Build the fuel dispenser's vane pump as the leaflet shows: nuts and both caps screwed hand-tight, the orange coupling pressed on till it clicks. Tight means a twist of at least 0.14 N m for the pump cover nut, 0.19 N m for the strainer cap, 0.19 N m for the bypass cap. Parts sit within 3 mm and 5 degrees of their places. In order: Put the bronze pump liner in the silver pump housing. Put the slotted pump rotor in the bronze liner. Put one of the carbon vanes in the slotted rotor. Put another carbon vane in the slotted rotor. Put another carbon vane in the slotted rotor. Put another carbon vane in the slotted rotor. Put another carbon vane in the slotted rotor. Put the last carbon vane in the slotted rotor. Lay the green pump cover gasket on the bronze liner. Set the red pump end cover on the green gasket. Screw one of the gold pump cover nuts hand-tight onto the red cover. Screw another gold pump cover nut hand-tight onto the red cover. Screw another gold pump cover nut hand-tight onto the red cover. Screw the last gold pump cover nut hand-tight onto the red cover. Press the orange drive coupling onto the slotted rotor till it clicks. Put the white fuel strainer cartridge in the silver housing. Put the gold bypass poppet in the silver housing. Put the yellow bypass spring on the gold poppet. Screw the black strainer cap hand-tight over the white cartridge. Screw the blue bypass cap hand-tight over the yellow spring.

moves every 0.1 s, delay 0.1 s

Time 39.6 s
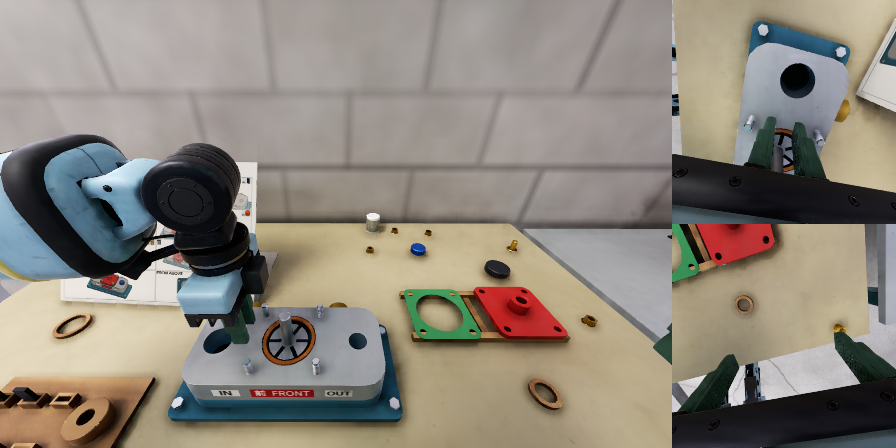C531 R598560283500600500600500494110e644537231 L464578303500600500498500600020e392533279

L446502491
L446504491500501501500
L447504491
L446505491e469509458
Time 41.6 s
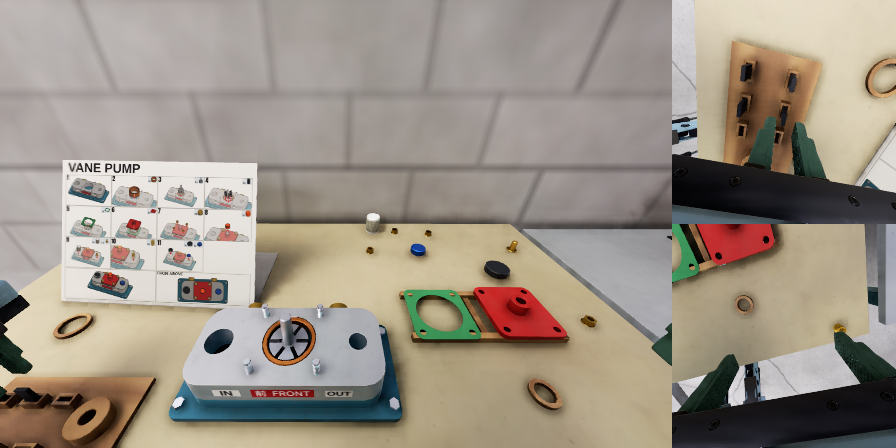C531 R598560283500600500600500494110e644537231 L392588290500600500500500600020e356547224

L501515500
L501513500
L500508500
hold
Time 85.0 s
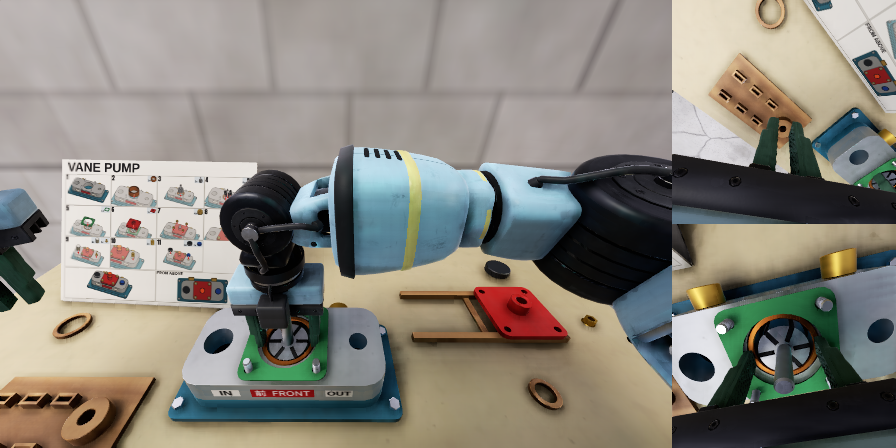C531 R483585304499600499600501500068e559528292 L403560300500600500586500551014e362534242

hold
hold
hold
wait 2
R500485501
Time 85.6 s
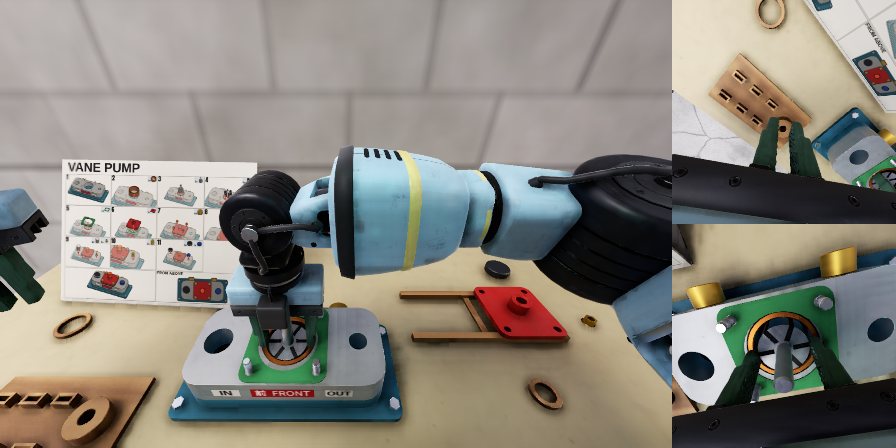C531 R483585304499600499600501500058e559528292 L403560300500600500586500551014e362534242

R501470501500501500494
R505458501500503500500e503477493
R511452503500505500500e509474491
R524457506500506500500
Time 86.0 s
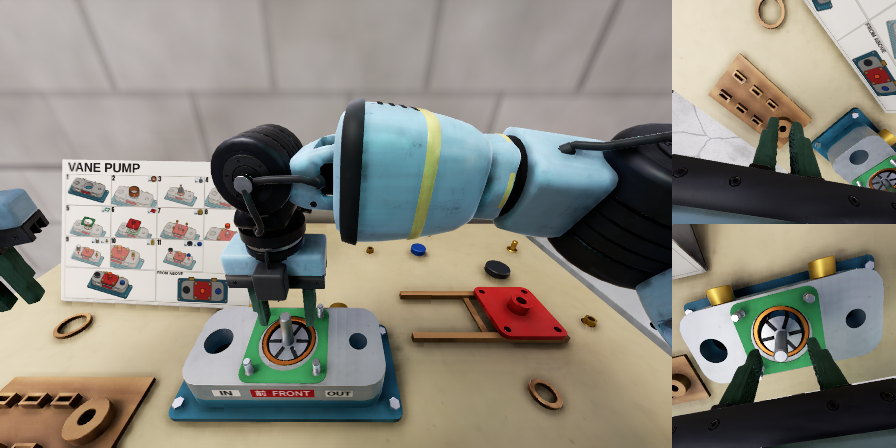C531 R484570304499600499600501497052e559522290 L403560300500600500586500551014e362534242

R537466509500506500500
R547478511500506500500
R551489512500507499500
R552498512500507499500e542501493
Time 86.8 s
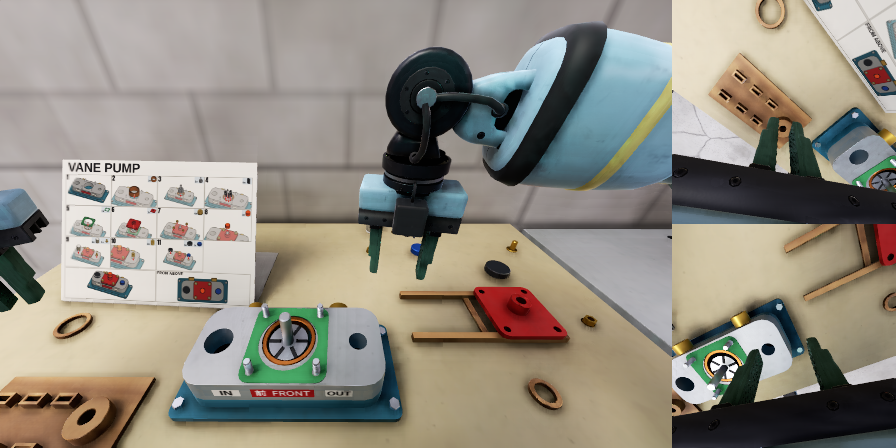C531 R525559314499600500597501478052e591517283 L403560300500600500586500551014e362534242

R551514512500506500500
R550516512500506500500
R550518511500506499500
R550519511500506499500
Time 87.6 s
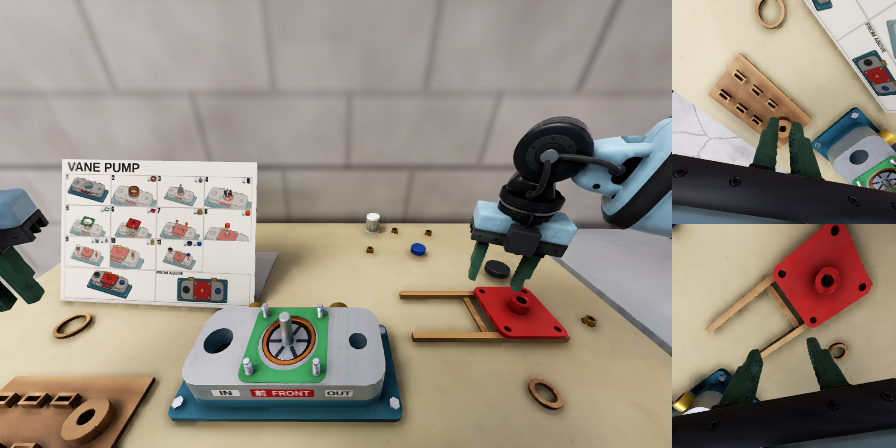C531 R569575324499600499591500459052e620529270 L403560300500600500586500551014e362534242

R545523510500506500500
R536521509500505500500
R525517506500504499500
R513510503
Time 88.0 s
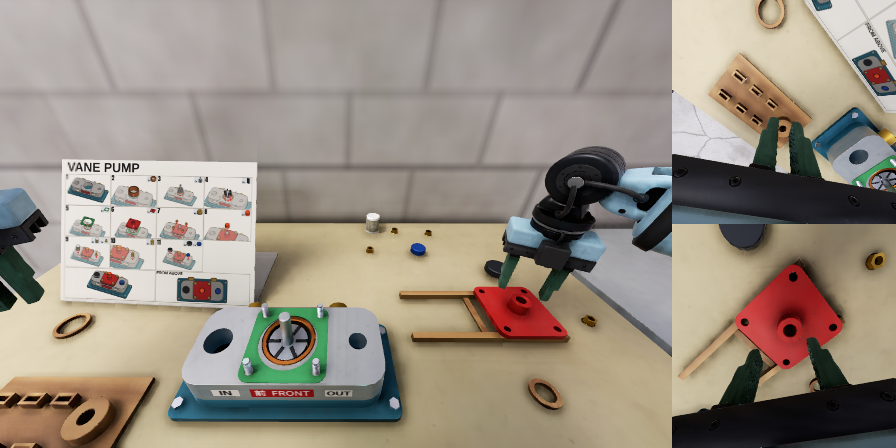C531 R586585329499600499587500452052e627536264 L403560300500600500586500551014e362534242

hold
hold
hold
hold
R500510501501500500500
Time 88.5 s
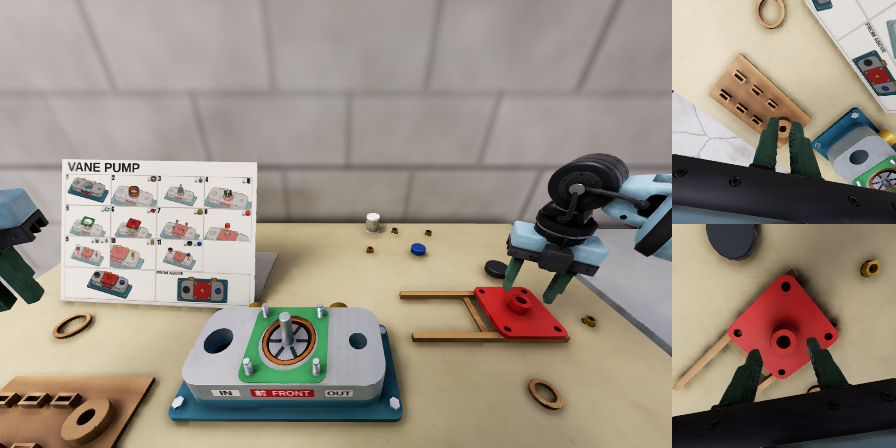C531 R589586329500600499587499451052e628537264 L403560300500600500586500551014e362534242

R500520501e502504498
R500524500
R500520500
R500512500
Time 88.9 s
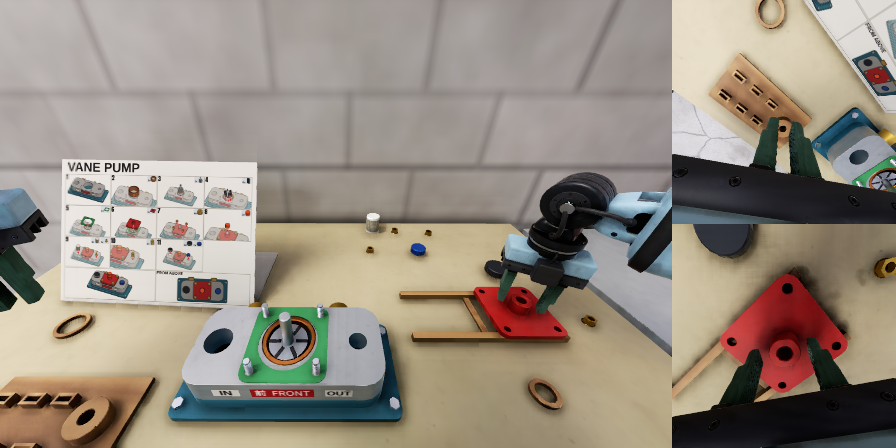C531 R589594329500600500587500451052e628539263 L403560300500600500586500551014e362534242

R500504500
hold
R500500500500500501460
R500500500500500501460
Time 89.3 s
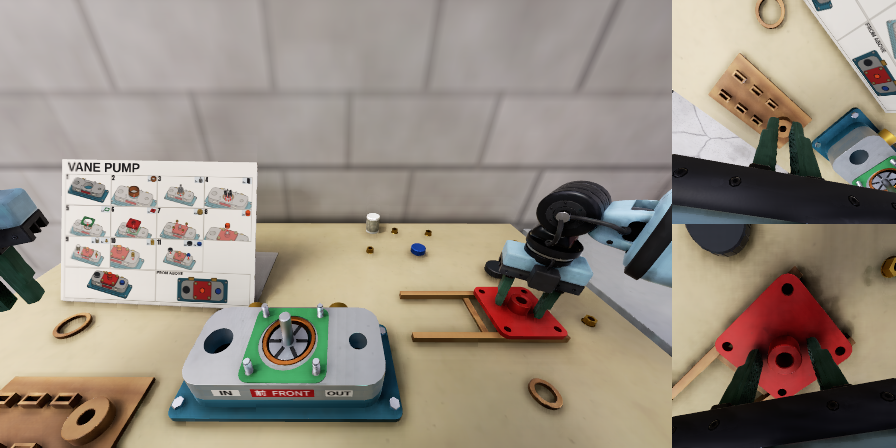C531 R589596329500600500587500451052e628540264 L403560300500600500586500551014e362534242

R500500500500501500460
R500499500500500500465
hold
hold
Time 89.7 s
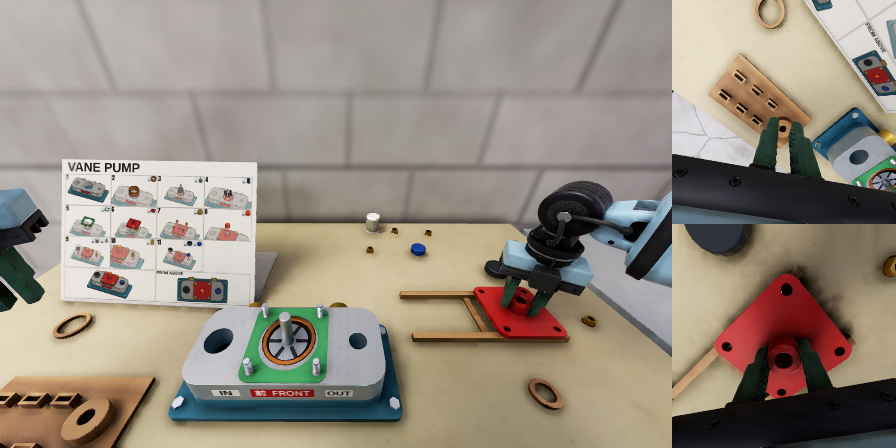C531 R589596329499600500587501451034e629540263 L403560300500600500586500551014e362534242

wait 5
R492488498
R482478496
R469474493
R458475490
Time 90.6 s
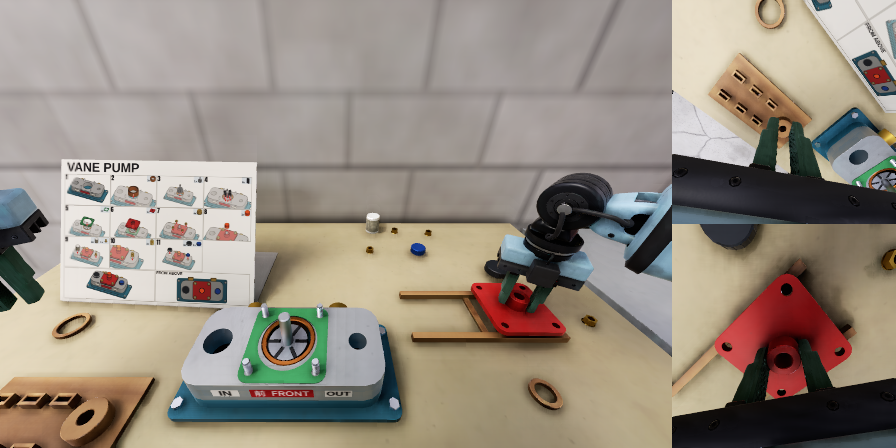C531 R585592328499600500587501451034e627538264 L403560300500600500586500551014e362534242

R452475489e483485515
R452477489e480483516
R452478489e479485516
R452479489e476486517
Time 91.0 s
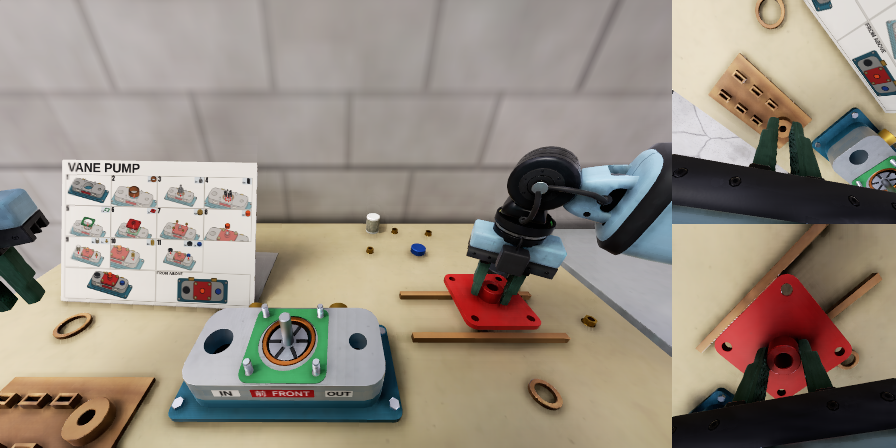C531 R565582324500600500587500451034e620532270 L403560300500600500586500551014e362534242

R452479489e474484516
R451480489e470485517
R450480489e468485516
R451481489e466485515
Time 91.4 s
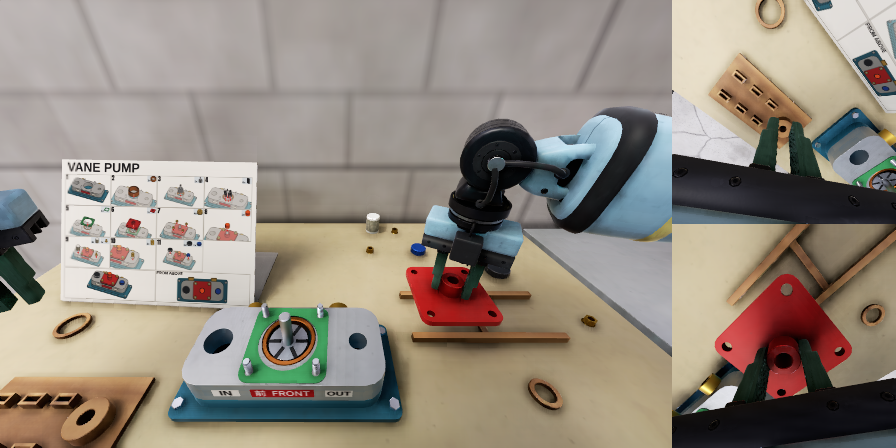C531 R544573319500600500587500451034e608526278 L403560300500600500586500551014e362534242

R451482489e464485513
R450483488500501501500e462486512
R450485488e460487510
R450485488e458487508
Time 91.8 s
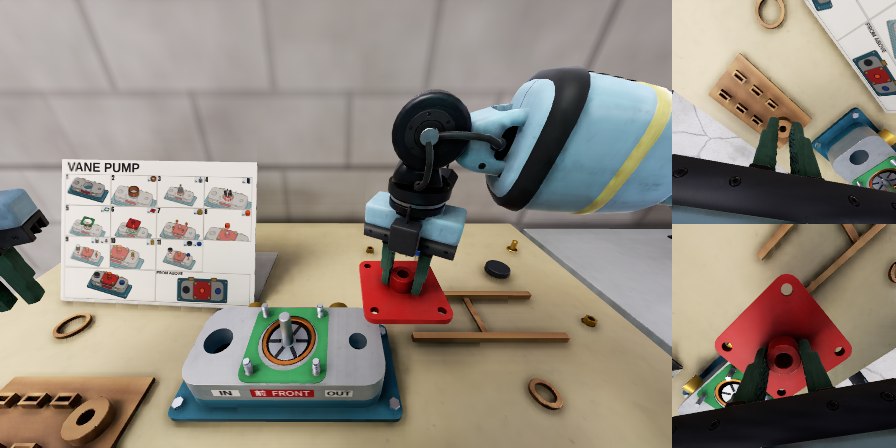C531 R522565314499600499587500450034e592520284 L403560300500600500586500551014e362534242

R449488488e457489506
R449489489e455490504
R449495489e454495503
R451501489e456498501
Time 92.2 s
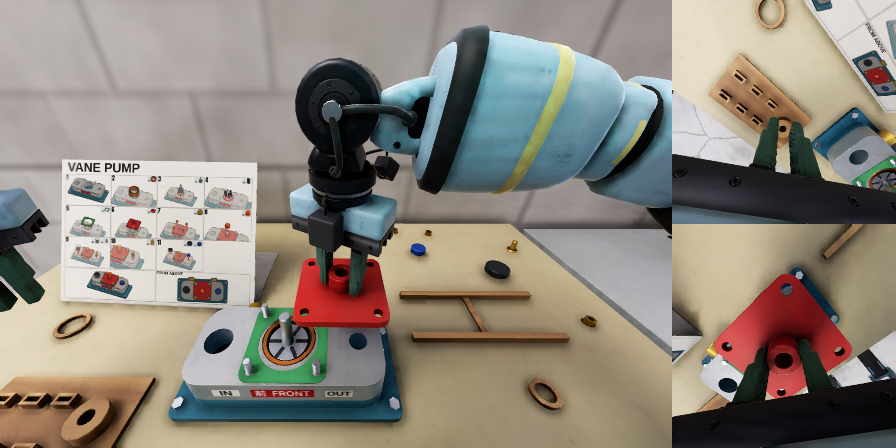C531 R499560308499600499587500450034e573515287 L403560300500600500586500551014e362534242

R464510491
R479515495
R492511498
R498503499
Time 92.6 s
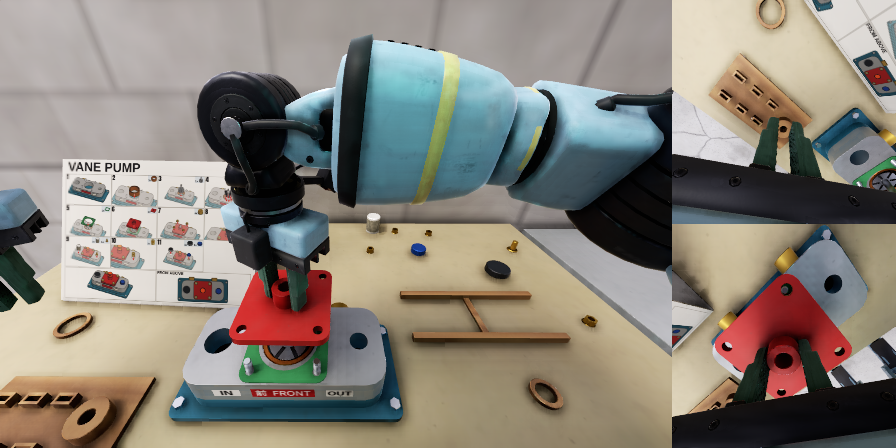C531 R483564305499600499587500450034e558516288 L403560300500600500586500551014e362534242

hold
R500498500
R500499500
R500503499500499499500
R500507498
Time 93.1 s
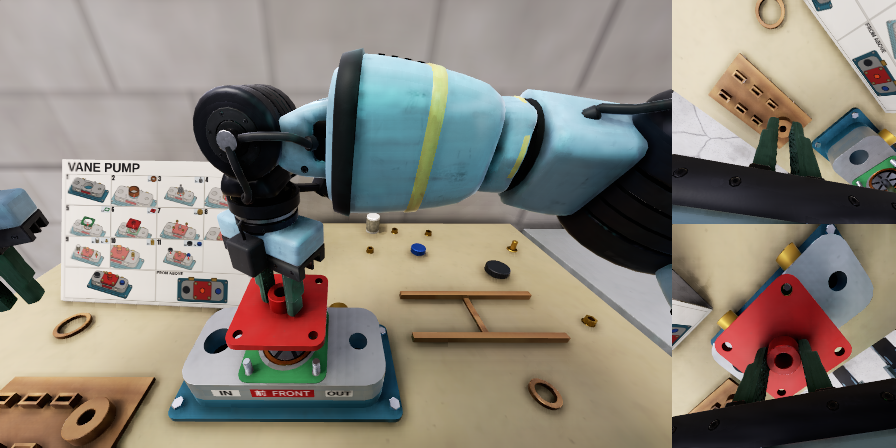C531 R483565304499600499587501450034e558516288 L403560300500600500586500551014e362534242

R500508499
R500506500
R500503500
hold
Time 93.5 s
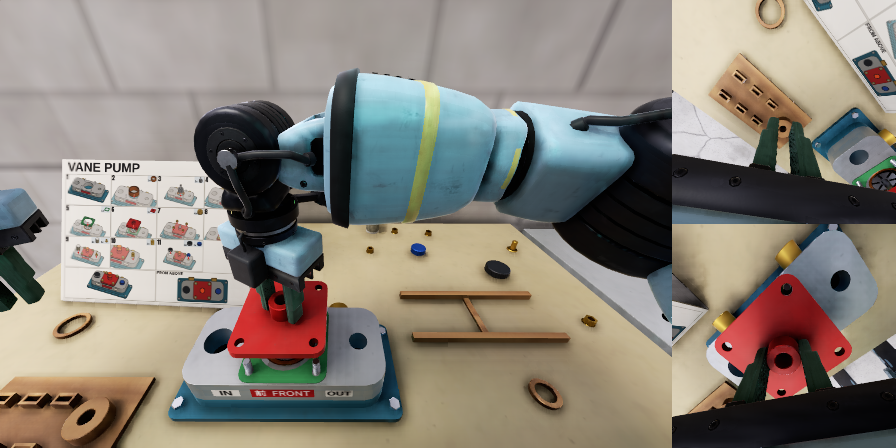C531 R482568304500600499587500451034e557518288 L403560300500600500586500551014e362534242

hold
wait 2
R500509499
R500518499
R500519500
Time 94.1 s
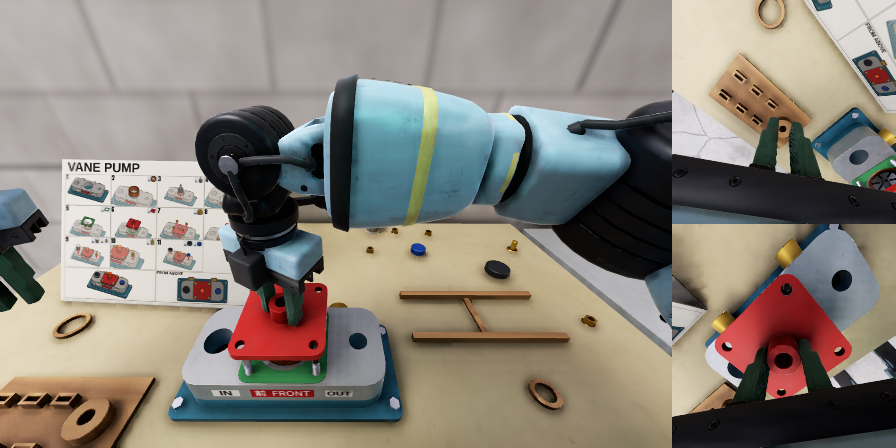C531 R482570304500600499587500451034e558519289 L403560300500600500586500551014e362534242

R500514500
R500515499
R500517499
R500511500
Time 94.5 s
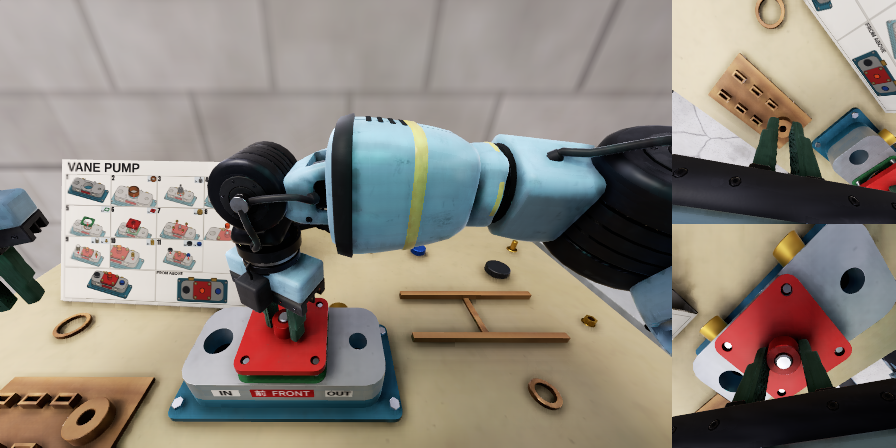C531 R482578304500600499587500451034e558523290 L403560300500600500586500551014e362534242

hold
hold
R500501499500500500512
hold
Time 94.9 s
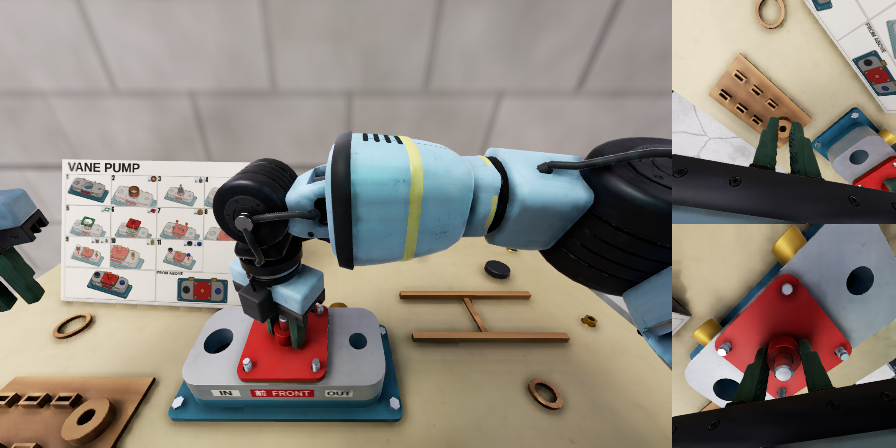C531 R482581304500600500587500451034e558524291 L403560300500600500586500551014e362534242

R500500500
hold
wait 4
R500501500
hold
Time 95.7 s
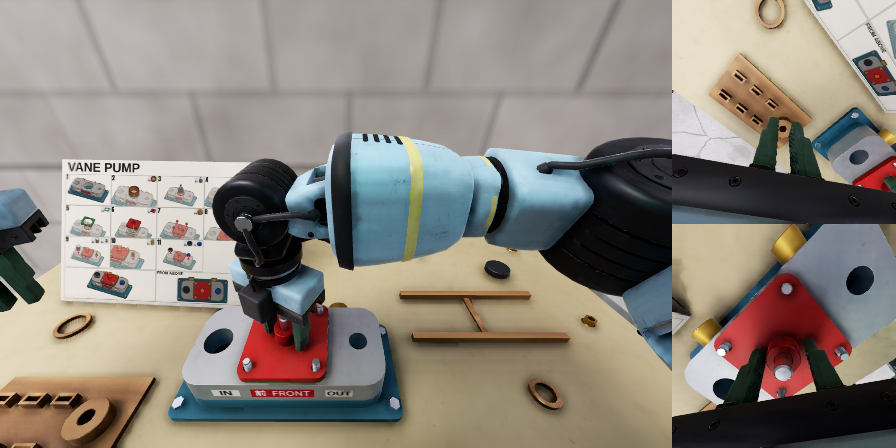C531 R482581304500600500587500451046e558524291 L403560300500600500586500551014e362534242

hold
hold
R500487500e499490497
R501472501500500500488
R510463504500501500500
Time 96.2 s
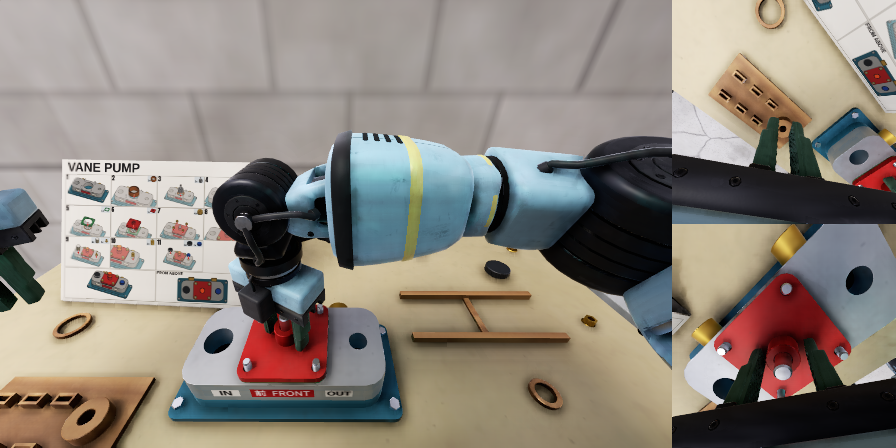C531 R482580304500600499587500451046e558523290 L403560300500600500586500551014e362534242

R522463508500502500500
R534472513500502500500
R543485516500502500500
R548494517499503500500
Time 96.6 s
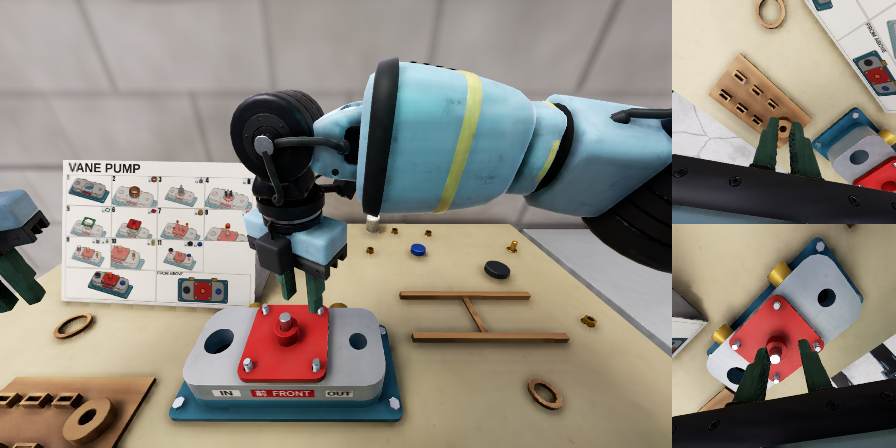C531 R491565307500600500586500449034e566517288 L403561300500600500586500551014e362534242

R549499517499503499500e540501494
R550502516500503499500
R549504515
R550507514500502500500
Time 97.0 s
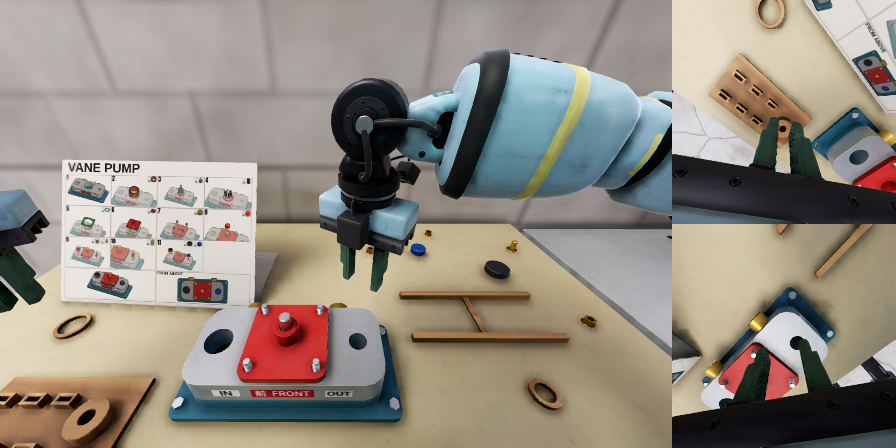C531 R513564315500600500584500445034e583517286 L403561300500600500586500551014e362534242

R550509513500503500500
R549509511500503500500
R549510510500502499500e533507485
R550511509500502499500
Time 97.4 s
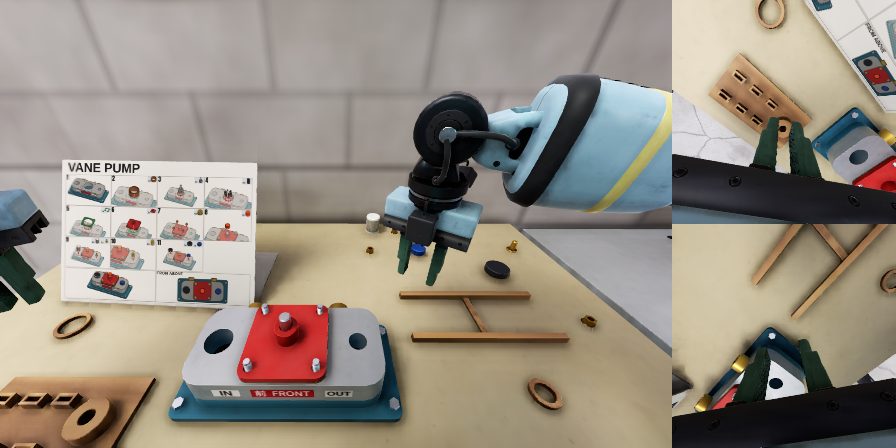C531 R535567321499600500582500442034e600523281 L403561300500600500586500551014e362534242

R550511509500503500500
R550512508500503500500
R550513507499503500500
R549514506e524509482
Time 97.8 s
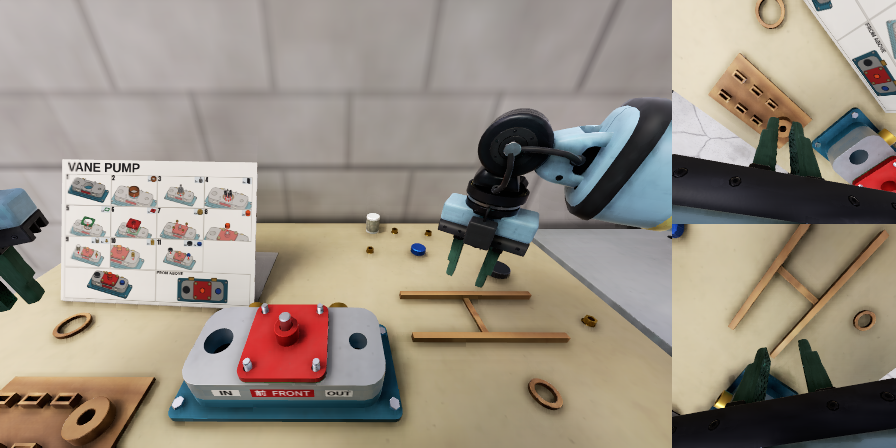C531 R557572324499600500579500439034e614527274 L403560300500600500586500551014e362534242

R549514505500502499500
R549514504501503499500
R550515503500503500500
R550515502500503500500
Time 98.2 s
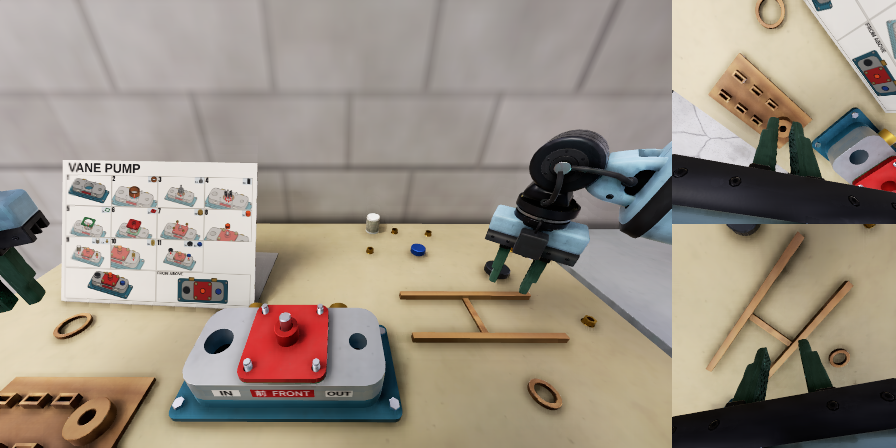C531 R579579327500600500577500436034e625532266 L403561300500600500586500551014e362534242

R549516501
R549517500500502499500
R549517499500503500500e513507482
R548518499500503500500e511506484
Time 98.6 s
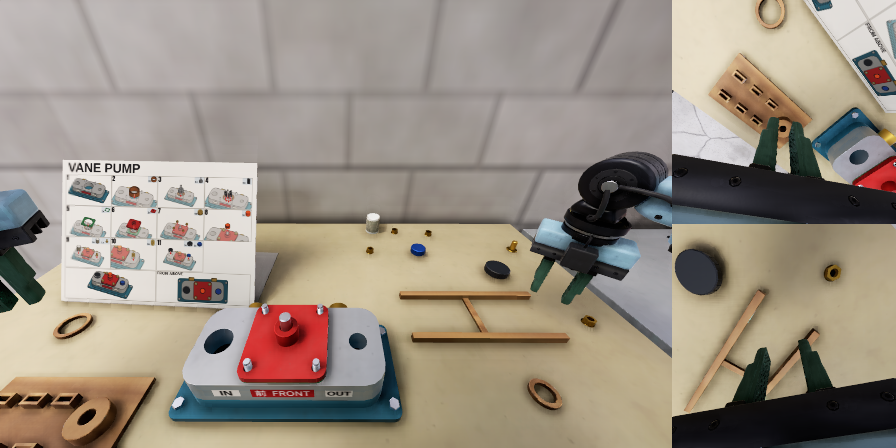C531 R601586328500600500574500433034e632538258 L403561300500600500586500551014e362534242

R546517498e509506487
R536515498500502499500e507507489
R526513498
R513508499
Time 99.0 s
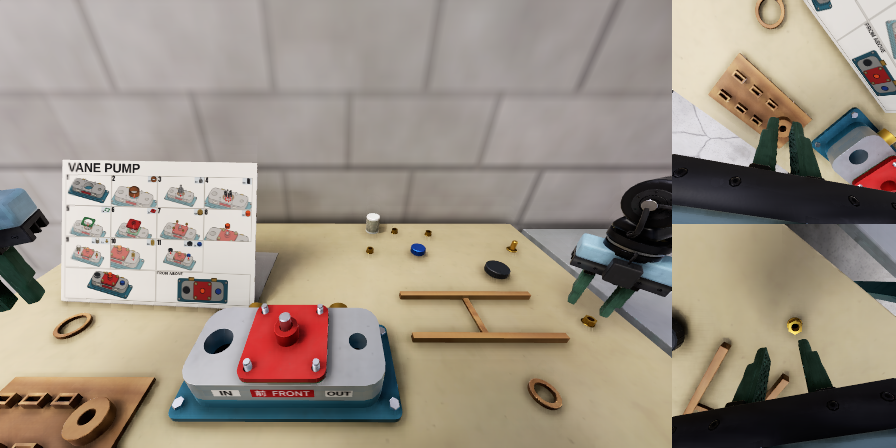C531 R620593327500600500572500431034e636540252 L403560300500600500586500551014e362534242

R504502500
hold
hold
R501506500501510500500
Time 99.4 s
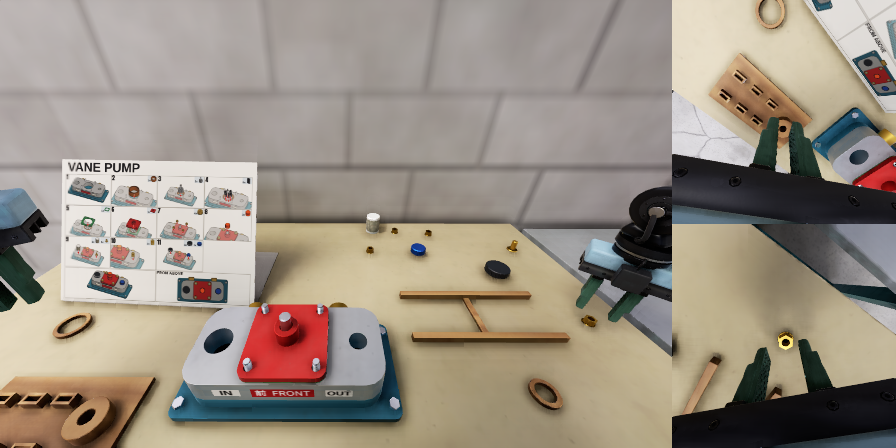C531 R623595326500600500572500430034e637541251 L403560300500600500586500551014e362534242

R501512499501518501500
R501516499500515501500
R501515500500508500500
R500510500
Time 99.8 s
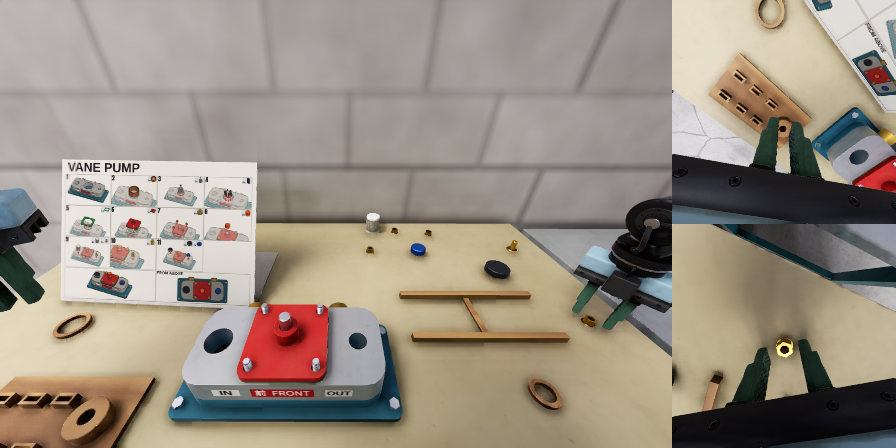C531 R624600326499600500557500418034e637543251 L403560300500600500586500551014e362534242

R500503500500501500466
R500500499500500500500
hold
hold
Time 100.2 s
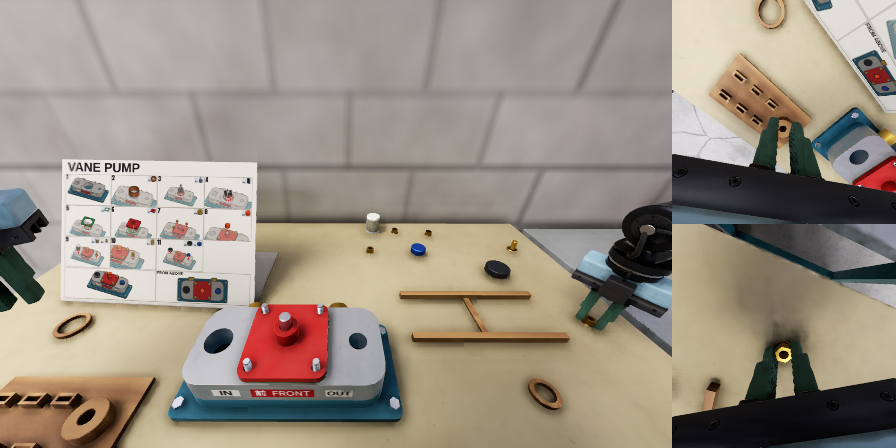C531 R624602326500600500555500417017e637544251 L403560300500600500586500551014e362534242

hold
hold
R493490499500496500500
R485480497500491500500
R471477493500484500500
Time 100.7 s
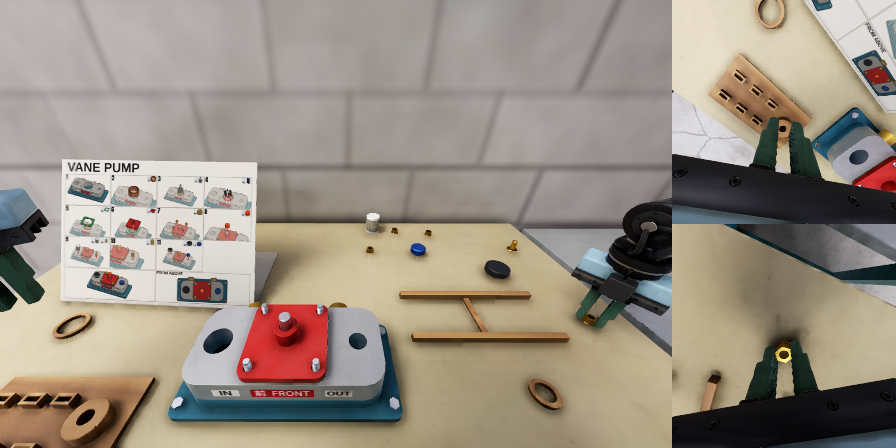C531 R622599326500600500559500419016e637543250 L403560300500600500586500551014e362534242

R458479489500479500500e498490501
R453483488500478500500
R450485488500477501500
R450487488499477501500
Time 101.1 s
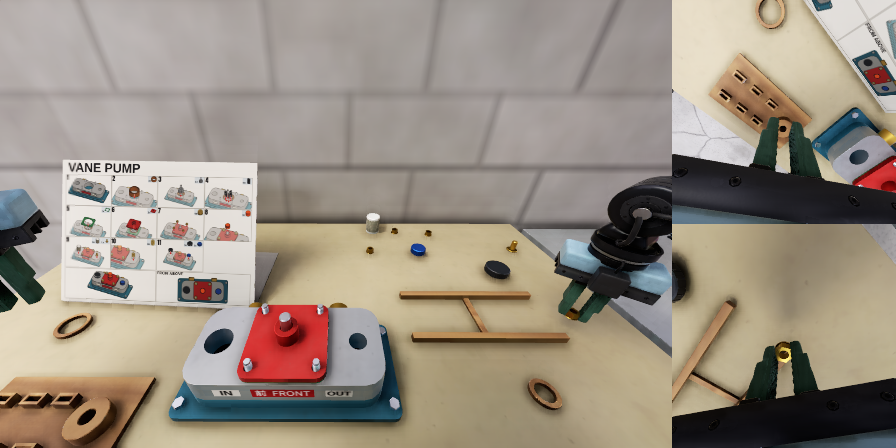C531 R604591321500600501581501441016e637540251 L403560300500600500586500551014e362534242

R451488487499477500500
R450488487500477500500e489490515
R449489487500477500500e487489517
R450489488500478501500e485491519
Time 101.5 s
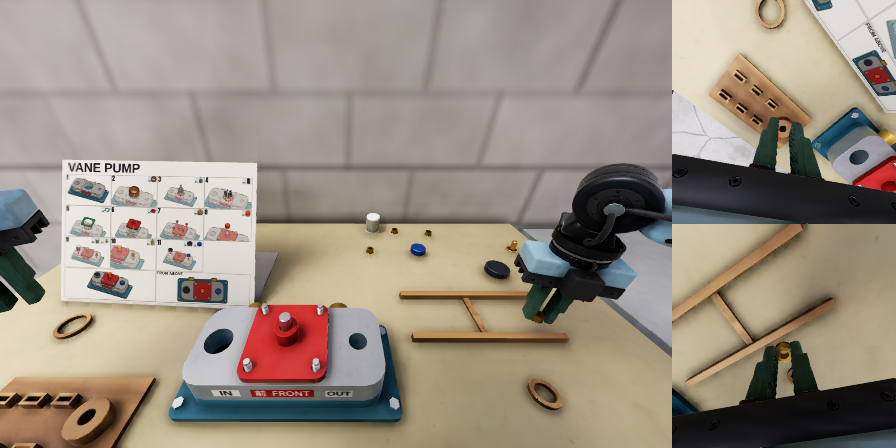C531 R582585315500600501596500473016e633537256 L403561300500600500586500551014e362534242

R450490488499477501500e482491521
R450491488500477500500e478489523
R450491488500477500500e476491524
R450490487500477501500e473491524
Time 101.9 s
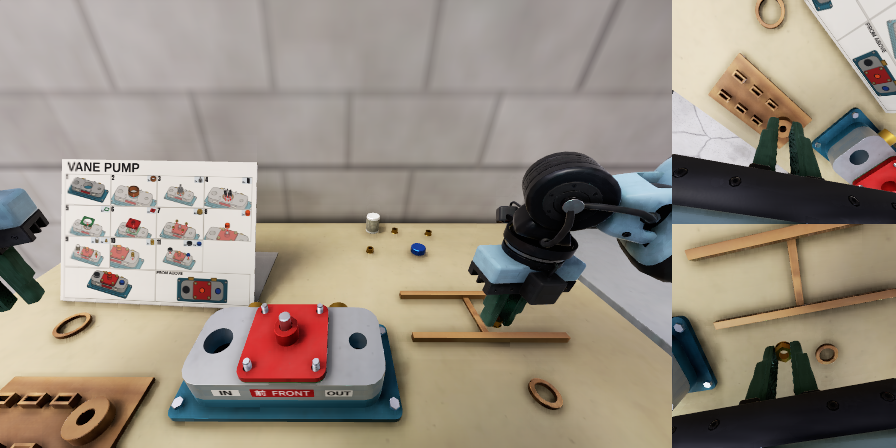C531 R560581310500600501600500508016e625532266 L403560300500600500586500551014e362534242

R449491487500477501500e470490524
R449492488500478500500e467490524
R450492488500478500500e463489523
R450492488500477500500
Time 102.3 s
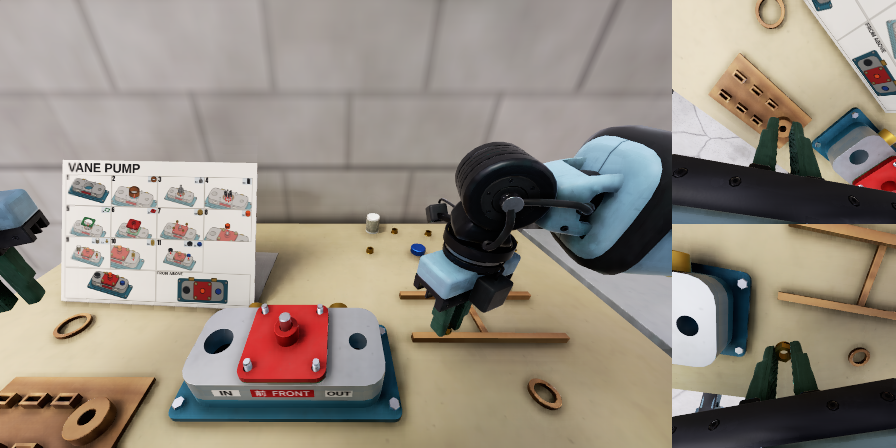C531 R537577304499600500591500542016e611528276 L403561300500600500586500551014e362534242

R450492487500477500500
R450494487499477500500
R450494487500477501500e456494515
R450494488500478501500e454493512
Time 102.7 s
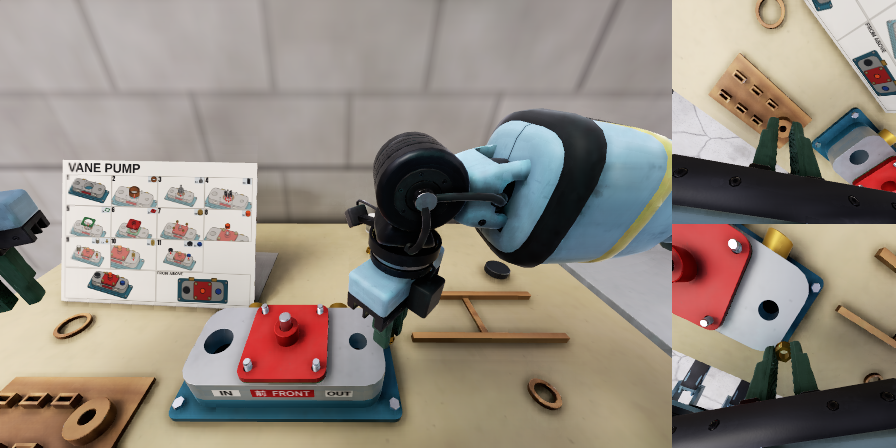C531 R515574298500600499570501571016e593525286 L403561300500600500586500551014e362534242

R452495488500479500500e454496510
R461499490500483500500e464500507
R473501493500488501500e474501504
R486500497500493501500
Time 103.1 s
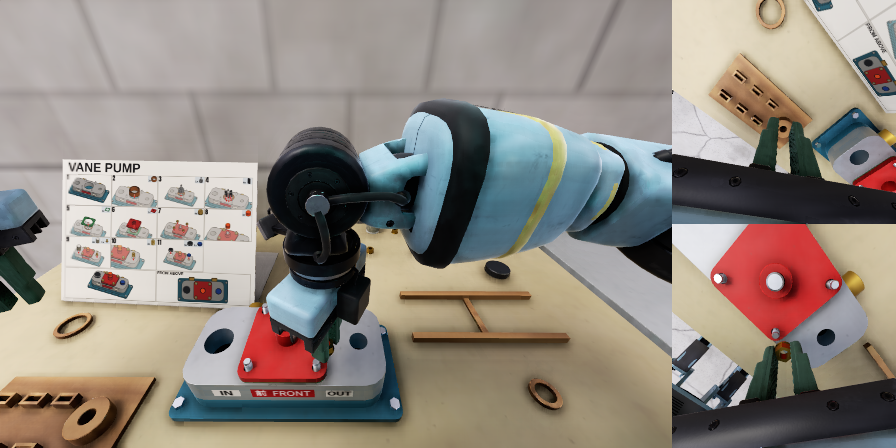C531 R496572293500600499547501588016e574523290 L403561300500600500586500551014e362534242

R496500499
hold
hold
R502508501
R503515500500500499500
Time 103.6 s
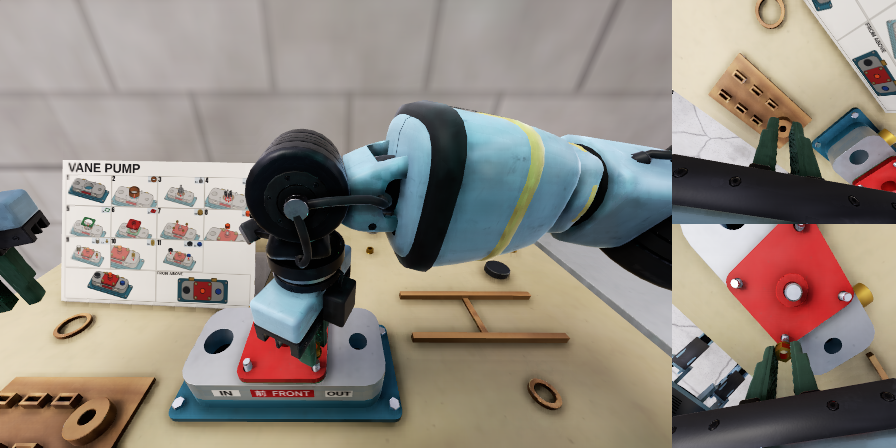C531 R494572293499600499543501590016e571523290 L403561300500600500586500551014e362534242

R503514500
R501511500
R500510500
R500510500
